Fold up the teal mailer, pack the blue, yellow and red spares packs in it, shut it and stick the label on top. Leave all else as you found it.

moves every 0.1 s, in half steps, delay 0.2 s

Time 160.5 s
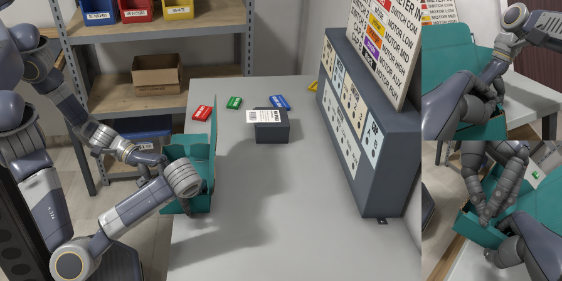C538 R473700433500600494503506600009t514535624i521557625m504560625r488559621l473562609e416681379 L459685436539571442413549502000t515449618i522445627m504450625r488449622l473447609e382699527

R509442496512500500500t501495500i500506500r500505500l500504500
R509430494516496501500t501496500i500506500e520472486
R509428492516494501500m500501501l499501500e523466484
R509452492514496499500m500501501
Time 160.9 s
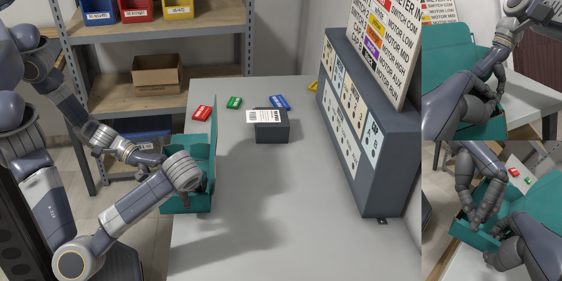C538 R474690433501600500503500600019t514530624i521563625m504565625r488565621l473568609e419679378 L459685436539572442413549502000t515449618i522445627m504450625r488449622l473447609e382699527

R507480493512498500500
R507498482511500502500t501499501i500500501l500501500
R506502475509500503500e486498488
R505504481e487496486
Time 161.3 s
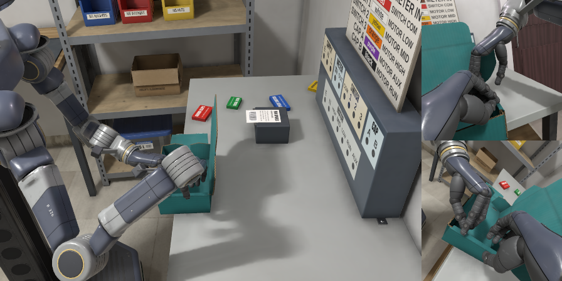C538 R475680431501599511500489599024t515528624i521567625m504566626r488566621l472568609e421675376 L459685436539571442413549502000t515449618i522445627m504451625r488449622l473447609e382699527

R505504493502500500500
hold
hold
hold
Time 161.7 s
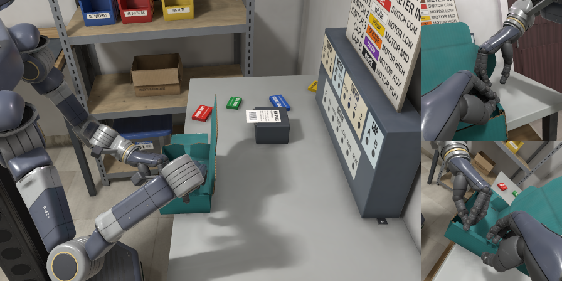C538 R475680428501599514500486599024t515527625i521567626m504566626r488566621l473569609e419674374 L459685436539571442413549502000t515449618i522445627m504451625r488449622l473447609e382699527

hold
R506506499
R508508499
R510508498
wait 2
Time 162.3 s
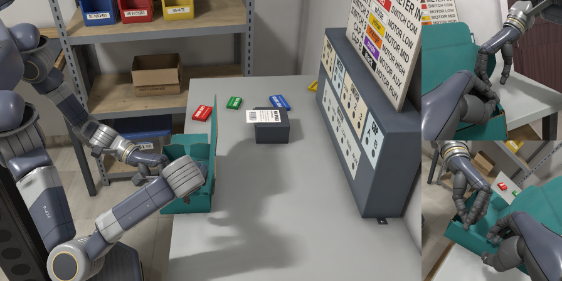C538 R475680428501599514500486599024t515527625i521567626m504566626r488566621l473569609e419674374 L459685436539571442413549502000t515449618i522445627m504451625r488449622l473447609e382699527

hold
R508512499
R510520500500498502500
R508522501
R506522499
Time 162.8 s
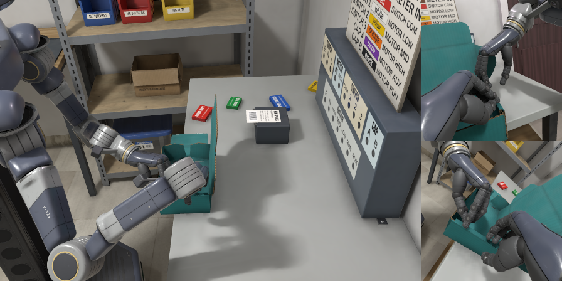C538 R476682428500599514499486599024t515527625i521567626m504566626r488566621l473569609e419675375 L459685436539571442413549502000t515449618i522445627m504451625r488449622l473447609e382699527

R504524499
R506530499
R506530497m500501500
hold
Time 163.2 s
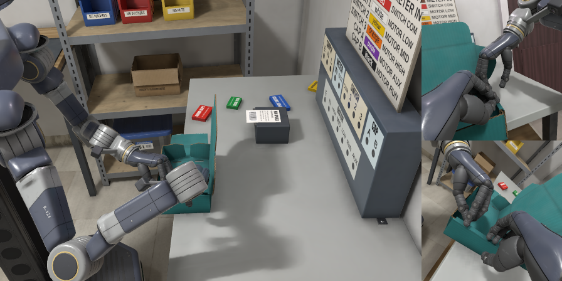C538 R476683429501599515499485599023t515527625i521566625m504565625r488566621l473569609e419676375 L459685436539571442413549502000t515449618i523445627m504451625r488449622l473447609e382699527

hold
L514528501
R506526499 L513500502
R506512497 L511480502
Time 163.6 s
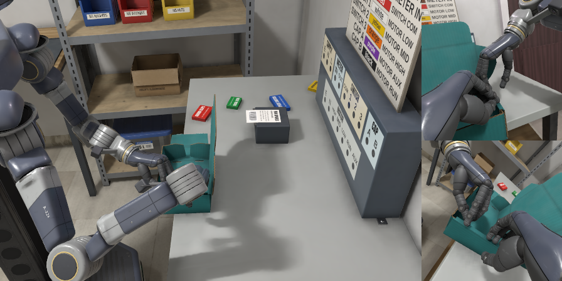C538 R476684429500599516499484599024t515527625i521567625m504567625r488566621l473569609e418676375 L459685436538573443412548502000t515449618i522445627m504451625r488449622l473447609e383698527

R503498495 L503466508505500505500
R502496498m499500501 L497472507
hold
hold
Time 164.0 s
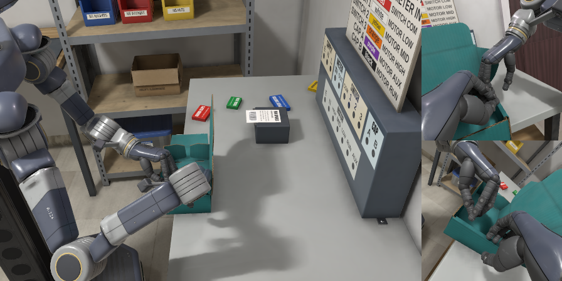C538 R477683428499599515499485599025t515527625i521567626m504567625r488566621l473569609e419676375 L460681437536576446410544503000t515450618i521447626m504451625r488449622l473447609e388696526

Lt504485492
Lt502493496i499516494m500505497
R498498500 L498498502t501501499i500511496m500503498
R491484497e500490490 L500492510507502505500t500509502i500506499m500501500
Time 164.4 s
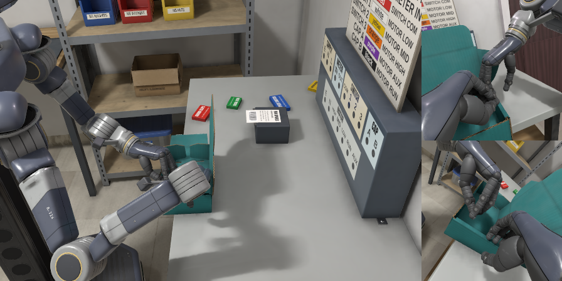C538 R477683428500599514499486599024t515527625i521567626m503567626r488566621l473569609e419675375 L460680437535576446410544504000t515450619i522447626m504451625r488449622l473447609e389696526

R484466493e497476474 L501484518519504513500t499513503i499501499m500499500
R484468493e496476476 L501486516516504511500
Re498488490 L499494508507502505500
L499500504502500502500
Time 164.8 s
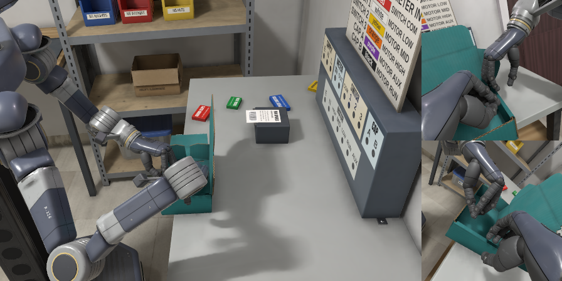C538 R475678426500599514499486599024t515527625i521567626m503567626r488566621l473569609e419671371 L460678440529583452408538509000t514461621i522452625m504451625r488449622l473447609e396692526

Lt501493498i500501500m500502499
R498500502 Lt501507501i501494502m500499501
Lt501503502
L496500501i500497501
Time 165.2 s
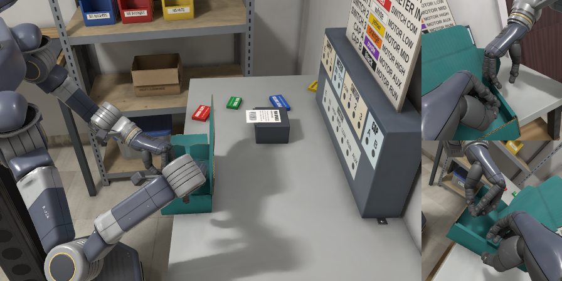C538 R475678426500599514499486599024t515527625i521567626m503567626r488566621l473569609e419671371 L460678440529584453408537510000t514462621i522452625m504451624r488449622l473447609e396692526

R494496503 L494500501
R492494503 L492500501t500498501i499501500
Lt500498501
Lt500497501
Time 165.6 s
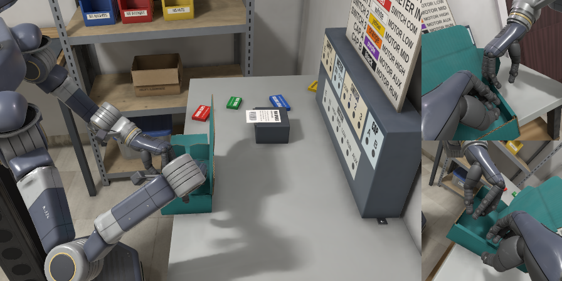C538 R474677427499599514499486599024t515527625i521567626m503567626r488566621l473569609e419671371 L460678440529584453408537510002t514466623i522448626m504450625r488449622l473447609e396692526

Lt501496501i499501500
Lt501495500
R494498501502504502500t500495500i500504500m501504500r500505500l500505500 L499498506502504502500t501503500i500492500m500491500r500493500l499492500
R487496494508516509500t500493500i500507500m501506500r500507500l500507500 L504498522511514506500t500512500i501483500m500486500r500487500l499487500
